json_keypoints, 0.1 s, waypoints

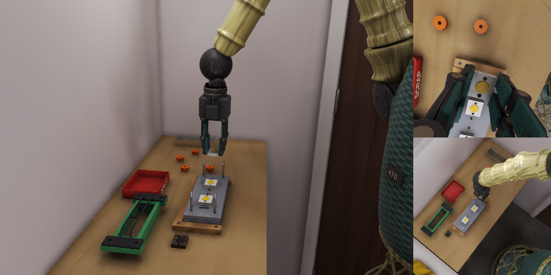R 557 -289 997, 0 0 -100, -97 25 0, 32. Camera 631 663 1364, -5 -94 -34, -100 5 1
{"arm": {"points": [556.8, -288.4, 1117.1, 582.1, -295.3, 997.2, 532.1, -282.5, 997.0]}}

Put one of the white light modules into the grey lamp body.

{"arm": {"points": [560.9, -263.2, 1120.9, 583.8, -269.4, 1001.1, 540.1, -255.7, 1000.7]}}
